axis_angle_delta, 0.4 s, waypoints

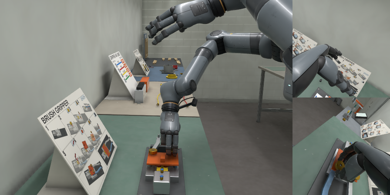R 506 -109 81, -1 -2 -100, 17 99 -2, 26, tips 17 25 123, 26 69 124, 6 67 124, -13 42 57. L 540 3 501, 49 -68 -55, -80 -60 4, 96, tips 17 13 122, 29 -106 123, 6 -107 125, -18 -107 121. Base. Camera 599 853 505, 0 -97 -23, -100 0 0

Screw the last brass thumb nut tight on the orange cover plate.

right position: -0.1 0.1 0.1; rotation: 0.02 0.01 1.00 44.0; gripper: 2.5; thumb: -0.1 0.0 0.0; index: 0.0 -0.1 0.0; middle: 0.0 0.0 0.0; ring: 0.0 -0.1 0.5
left position: -0.1 -0.1 -0.1
base: 0.0 0.0 0.0
